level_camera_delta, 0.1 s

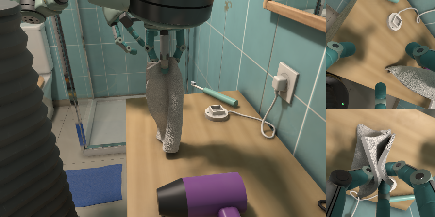R 0 233 587, -1 100 -3, 3 3 100, 7, tips 0 -8 146, 10 6 147, -9 11 146. L -66 232 790, 63 77 -15, 74 -64 -18, 75, tips 0 46 147, 40 -23 147, -40 -23 147. Camera 1288, -1 51 86, 100 2 0

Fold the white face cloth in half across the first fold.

R493516480496505502534t500534474i462477461m534474464 L500500500500500500501t500500500i500500500m500500500
